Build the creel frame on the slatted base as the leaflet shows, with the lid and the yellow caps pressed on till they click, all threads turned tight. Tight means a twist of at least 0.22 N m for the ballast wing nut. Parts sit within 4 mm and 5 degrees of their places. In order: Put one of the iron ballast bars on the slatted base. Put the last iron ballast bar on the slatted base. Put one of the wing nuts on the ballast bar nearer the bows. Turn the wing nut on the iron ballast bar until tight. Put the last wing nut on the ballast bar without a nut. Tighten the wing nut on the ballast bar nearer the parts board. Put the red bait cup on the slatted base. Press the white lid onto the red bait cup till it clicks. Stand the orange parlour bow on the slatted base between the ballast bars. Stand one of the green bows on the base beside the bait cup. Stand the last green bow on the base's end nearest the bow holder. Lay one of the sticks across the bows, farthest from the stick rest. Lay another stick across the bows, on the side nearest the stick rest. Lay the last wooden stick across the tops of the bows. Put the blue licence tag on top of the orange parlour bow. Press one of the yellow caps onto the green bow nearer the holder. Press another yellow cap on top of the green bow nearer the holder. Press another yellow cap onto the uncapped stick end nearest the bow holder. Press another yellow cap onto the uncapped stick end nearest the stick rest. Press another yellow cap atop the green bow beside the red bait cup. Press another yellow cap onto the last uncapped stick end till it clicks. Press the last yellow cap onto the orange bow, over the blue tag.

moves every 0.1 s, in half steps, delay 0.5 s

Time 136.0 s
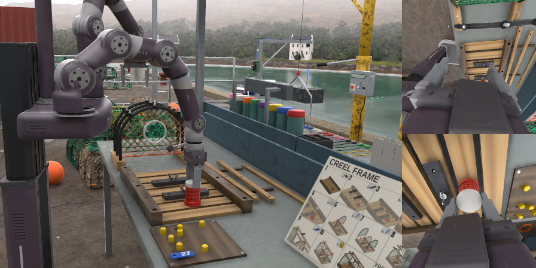C512 R498624609500600500536500407056e469505593 L429545710500600500600500510094e401446662

R497520499
hold
hold
R497510497
R497504497
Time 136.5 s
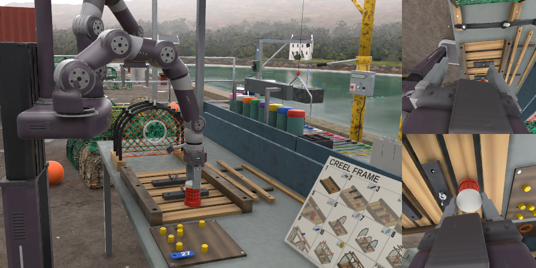C512 R498625609500600500536500407056e470506593 L429545710500600500600500510094e401446662

R497498497
R497496497500500500518
hold
R497496499
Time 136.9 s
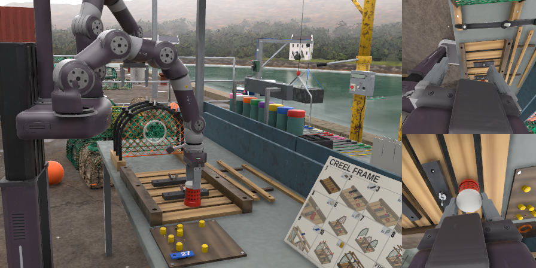C512 R498625609500600500537500407056e470507593 L428545710500600500600500510094e401446662

hold
hold
hold
R499496498 L497496497
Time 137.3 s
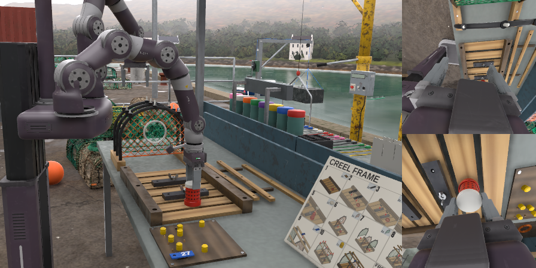C512 R498625609500600500537500407061e469506593 L429545710500600500600500510094e401446662

R499486498e500488500 L497486497e500488500
R497472499e500474500 L497472497e501474502
R497460499e500462500 L499460498e501462502
R497452497e499454498 L499450498e499458498
R499448496e499452498 L499448496e499456496
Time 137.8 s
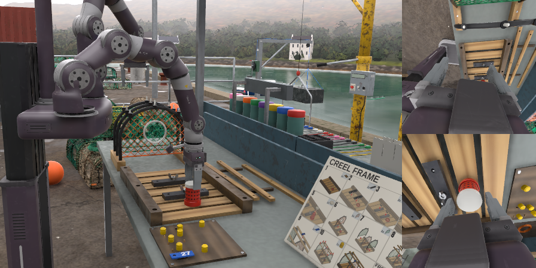C512 R498625609500600500537500407074e469506593 L429545710500600500600500510094e401446662

R499450498e499454498 L497450497e499456498
R499454498e502456499 L497454499e500456500
R499458498e502458499 L497458499e501458502
R499458498e500460500 L499458496e501458502
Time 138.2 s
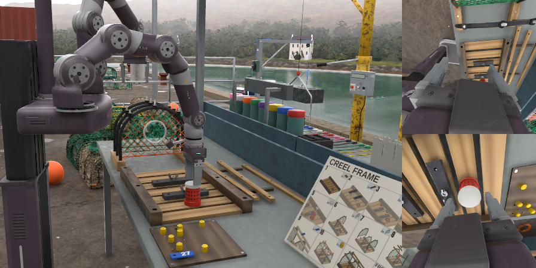C512 R498619609500600500537500407074e469500593 L429540710500600500600500510094e401441662

R497454499e500456500 L499454496e500456500
R497454499e500456500 L497454497e500456500
R497456499e500458500 L497454497e500456500
R499456498e502458499 L497454499e500458500
